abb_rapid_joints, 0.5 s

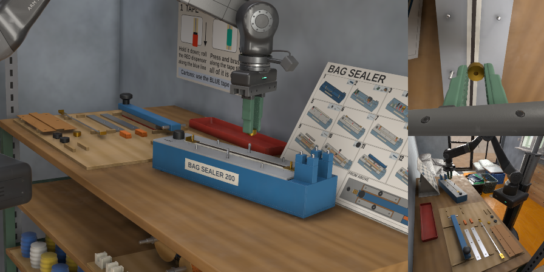R joints 38 51 61 0 67 -133, 506 -435 147, 0 -1 -100, -100 -9 0, 19. Torso joints 523. Base. Camera -607 -1275 461, 73 64 -24, 67 -75 4
MoveAbsJ [38.2,50.8,61.4,-0.2,67.4,-133.2], vmax, fine, tool0;
g_MoveTo 19.4;
Set_torso [522.7];
Set_base [0.0,0.0,0.0];

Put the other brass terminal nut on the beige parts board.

MoveAbsJ [28.2,42.6,78.3,0.0,59.3,-123.9], vmax, fine, tool0;
g_MoveTo 0.4;
Set_base [0.1,0.0,0.0];
